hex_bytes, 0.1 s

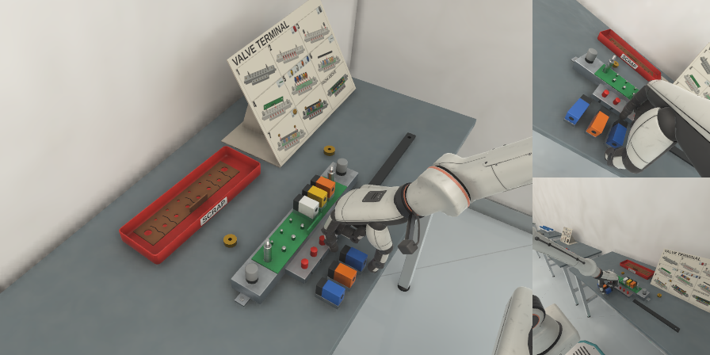R 169 836 640, 0 100 0, -82 0 57, 44, tips 21 21 176, 21 111 178, 9 62 105, -14 57 94, -30 55 85. Base. Camera 1695, -1 69 72, 100 1 0

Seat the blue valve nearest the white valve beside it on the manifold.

800800800800800800AE0800800800800800800800800800800800800800800800800800800
